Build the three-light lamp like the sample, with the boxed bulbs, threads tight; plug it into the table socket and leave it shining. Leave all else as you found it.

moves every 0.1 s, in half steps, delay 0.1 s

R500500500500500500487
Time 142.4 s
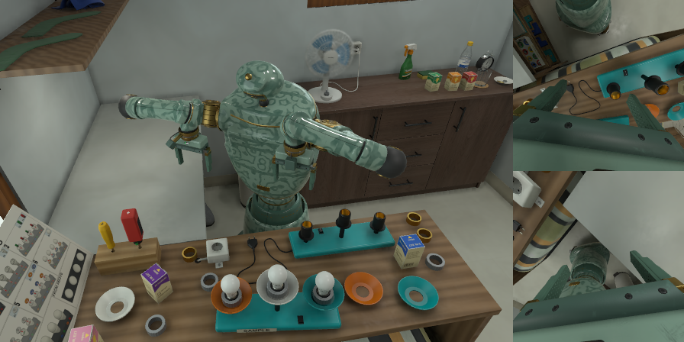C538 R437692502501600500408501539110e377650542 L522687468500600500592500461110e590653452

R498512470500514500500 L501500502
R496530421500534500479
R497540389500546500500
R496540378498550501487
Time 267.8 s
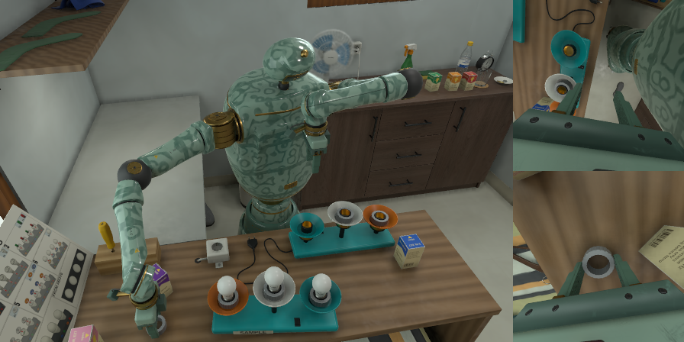C538 R421733375500600500484500599054e407651442 L539670474501600501485499599058e609611498

R517380512500474500500 L543390532
R531382518500462500500 L549404534
R548390525501458502500 L551436530500502500500
R564398533503456501500 L547468526
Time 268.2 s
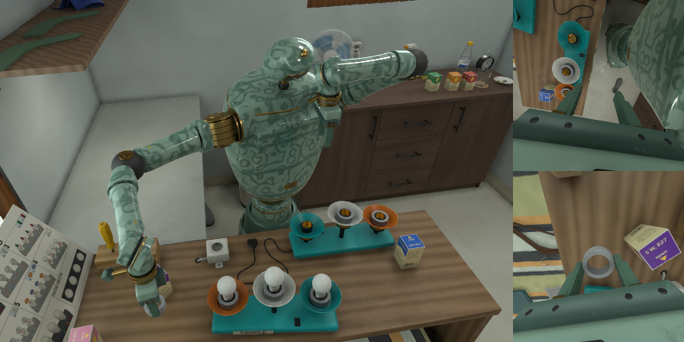C538 R428708379500600499460501592054e402648447 L550650481500600500485500599058e616603512

R576408540502456499500 L529488517
R585418544502456499500
R590428549500456500500
R595434550502456499500e517468485 Le499500498
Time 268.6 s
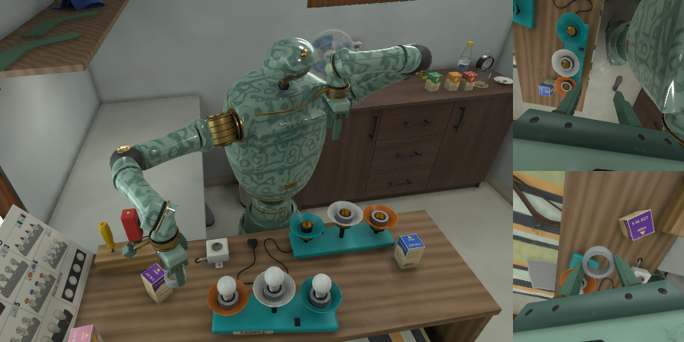C538 R445690388500600499432501574054e403645446 L553649483501600500486500599058e618602515

R599440553503456501500
R602446556502456499500
R605456556502454499500
R607462556502454499500
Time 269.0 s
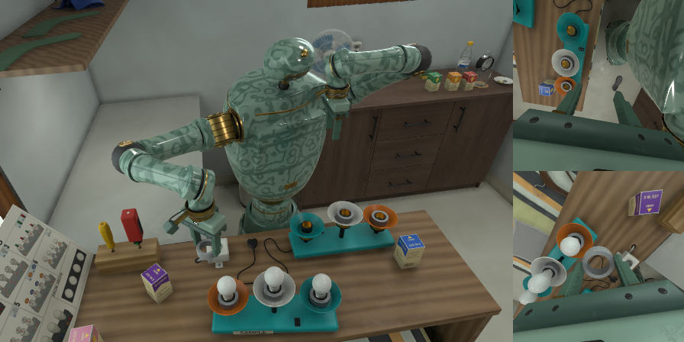C538 R467678400500600499412500547054e409637441 L553649483501600500485500599058e618602515

R610468556502456499500
R611474560502456499500
R611480560502456499500
R611488560501456497500
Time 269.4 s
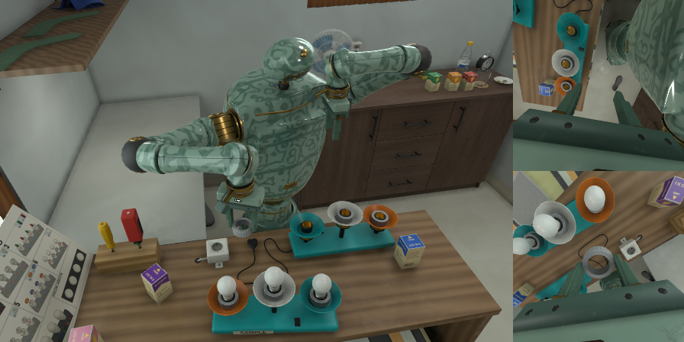C538 R491673412499600500401499516054e423629433 L553649483501600500485500599058e618602515

R613496559501456497500e585470464
R612504557500454500500e593472466
R610518558500454500500
R609530559501456497500
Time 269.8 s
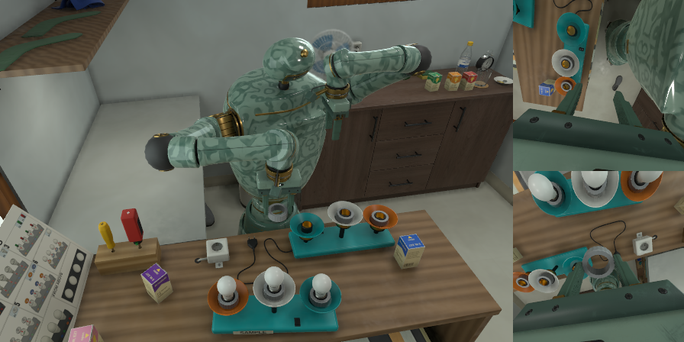C538 R515674425499600499402499482054e443623425 L553649483501600500485500599058e618602515

R601548554501456497500
R592566549502456499500
R574586539502456499500
R553600529501456497500
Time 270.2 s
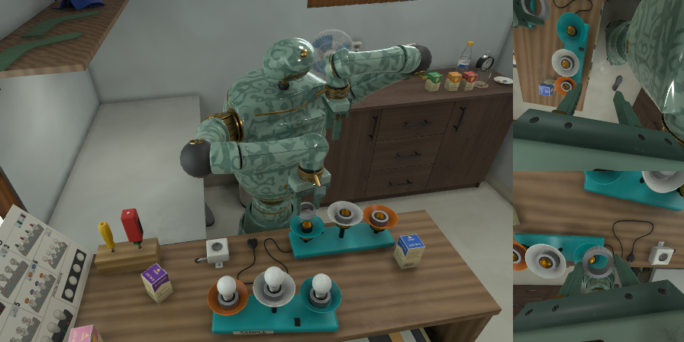C538 R534688435499600500413499452054e464628421 L553649483501600500485500599058e618602515

R529588517501468497500
R512566510501482497500
R503536505
R501510502500496500500
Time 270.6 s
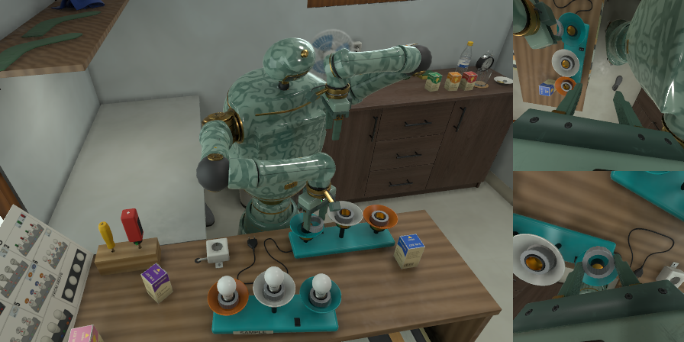C538 R538702438500600500421500438054e469636419 L553649483501600500485500599058e618602515

R500500500
hold
hold
hold
R488510533
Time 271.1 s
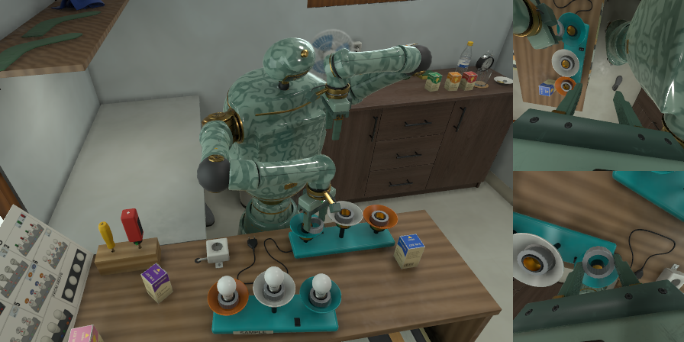C538 R538702438500600500422500437054e469636419 L553649483501600500485500599058e618603515

R476522559
R479526551
R488526529
R496526513
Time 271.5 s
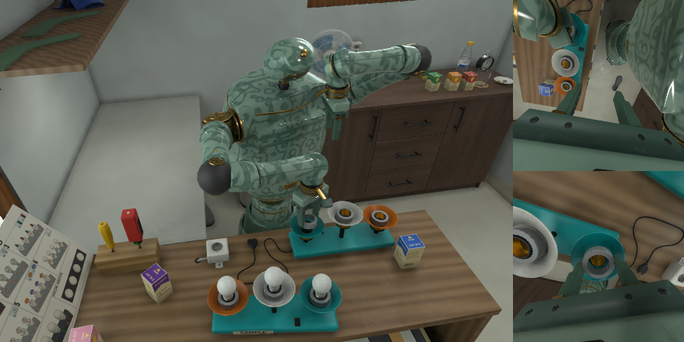C538 R534708447500600500422500438054e470639419 L553649483501600500485500599058e618603515

R500524504
R499520503
R498516501
R500508500
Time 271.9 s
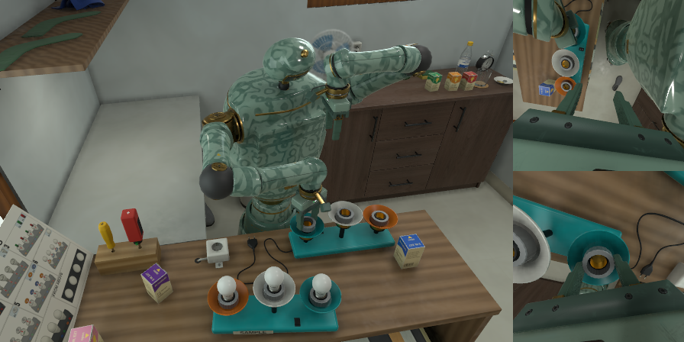C538 R534713448500600500422500438054e470642419 L553649483501600500485500599058e618602515

R500502500
hold
hold
R500500500499546498500
R500500500499590498500
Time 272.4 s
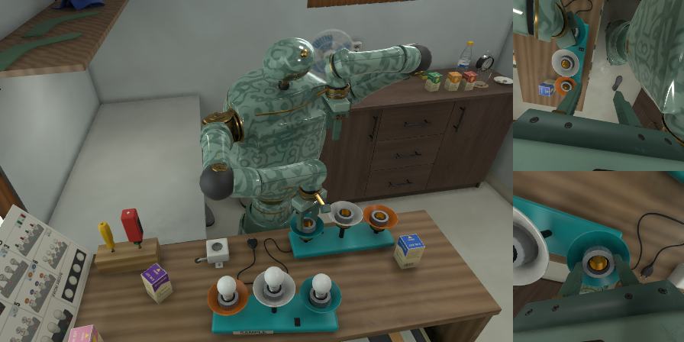C538 R534713448500600500414500449054e470643418 L553649483501600500485500599058e618602515

R500502500498606501500
R500502500498608501500
R500502500497608499500
R498502501499608498500
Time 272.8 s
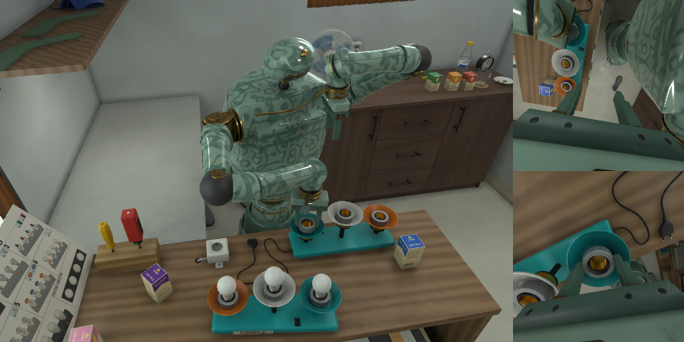C538 R535713448500600500404500527054e469648418 L553649483501600500485500599058e618603515

R498502501499608498500
R498502501498608501500e498536501
R498502501498608501500
R498502501500606500500
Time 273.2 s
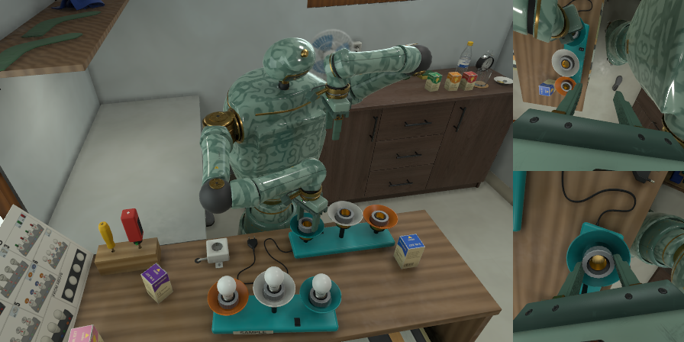C538 R535713448500600500454501589054e469655418 L553649483501600500485500599058e618602515

R498500501500606500500
R499500503500608500500
R499500503500608500500
R499500503500606500500
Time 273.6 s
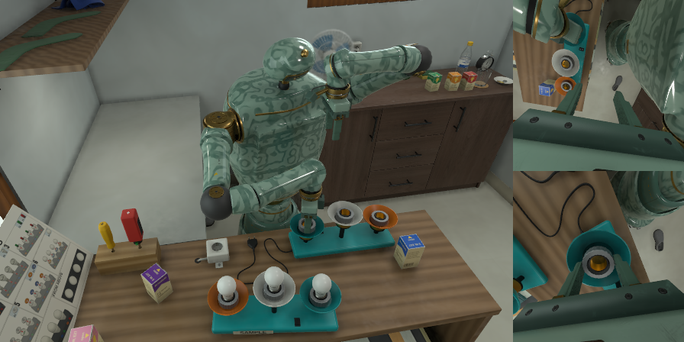C538 R535713447500600500532500595054e468661419 L553649483501600500485500599058e618602515

R499500503500608500500e499540507
R499500503500608500500
R500500504499606498500
R500500504499606498500e502520504
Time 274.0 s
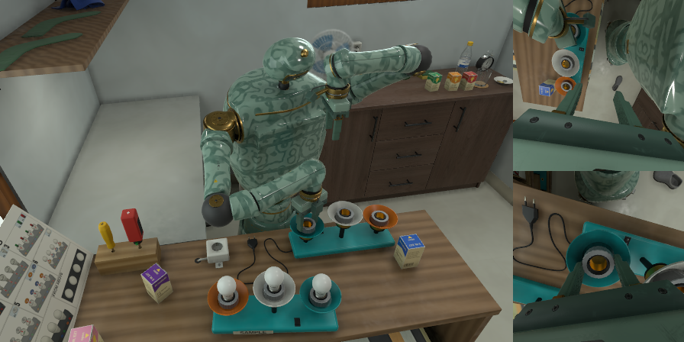C538 R534713447500600500591500542054e468669420 L553649483501600500485500599058e618602515

R500500504500608500500e501506502
R500500504500608500500e501502502
R500500504500606500500e501506502
R500500504502606499500e500504500
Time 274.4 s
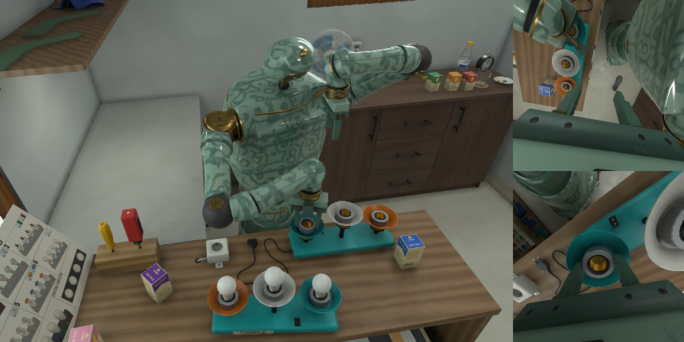C538 R534714447500600500593500462054e468670421 L553649483501600500485500599058e618602515

R502500504501608497500e500500500
R502500504499608498500e500500500
R502500504499606498500
R502500504499606498500
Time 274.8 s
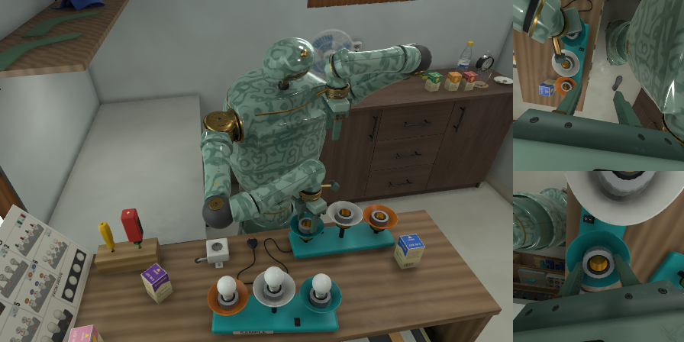C538 R534714447500600500536500407054e468671421 L553649483501600500485500599058e618602515

R502500504499606498500
R502500504499600498500
R504500503499562498500
R504500503499522498500
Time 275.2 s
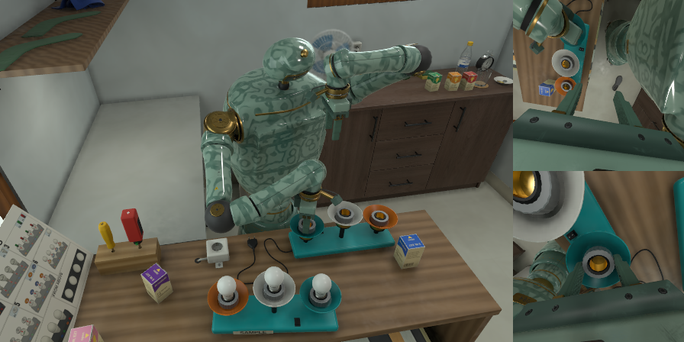C538 R534714448500600500470500404054e469677423 L553649483501600500485500599058e618602515

hold
hold
R501500502500500500500
hold
hold
